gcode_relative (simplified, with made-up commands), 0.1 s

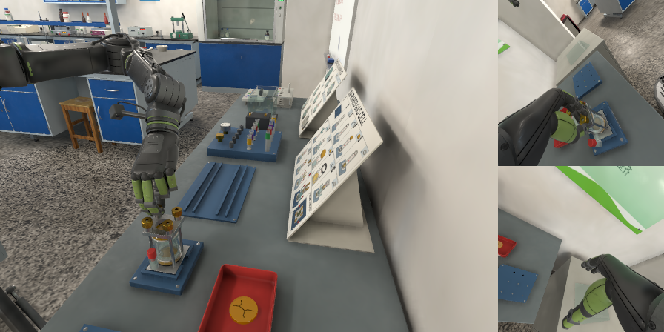R 501 -148 423, 0 0 -100, 100 0 0, 96, tips 15 -12 123, 21 106 124, 4 106 125, -13 107 122, -28 104 102. L 434 275 132, 13 -4 -99, -34 94 -8, 10, tips 14 -35 124, 24 -61 126, 5 -59 124, -10 -42 56, -22 -42 51. Base. Camera 787 -55 467, -38 79 -48, 90 44 1

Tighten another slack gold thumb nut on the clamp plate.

T2 G91 G1 X0.5 Y-0.1 Z-0.1 A0.0 B0.0 C-10.6 S0.0
